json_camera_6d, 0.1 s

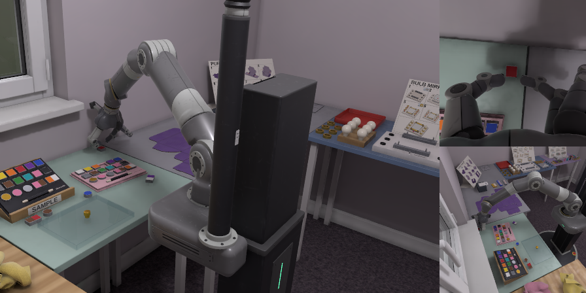R -484 -16 1814, -33 72 60, 55 -37 75, 28, tips 0 -27 158, 30 125 157, 0 24 160, -30 125 157. Base. Camera 756, 7 -92 -39
{"arm": {"position": [-0.484, -0.016, 1.814], "rotation": [-0.763, -0.584, 0.278, 0.554, -0.367, 0.747], "gripper": 0.028, "thumb": [0.000, -0.027, 0.158], "index": [0.030, 0.125, 0.157], "middle": [0.000, 0.024, 0.160], "ring": [-0.030, 0.125, 0.157]}, "base": [0.000, 0.000, 0.000]}

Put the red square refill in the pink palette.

{"arm": {"position": [-0.488, -0.007, 1.820], "rotation": [-0.755, -0.587, 0.290, 0.566, -0.363, 0.740], "gripper": 0.028, "thumb": [0.000, -0.026, 0.158], "index": [0.030, 0.125, 0.157], "middle": [0.000, 0.024, 0.160], "ring": [-0.030, 0.125, 0.157]}, "base": [0.000, 0.000, 0.000]}
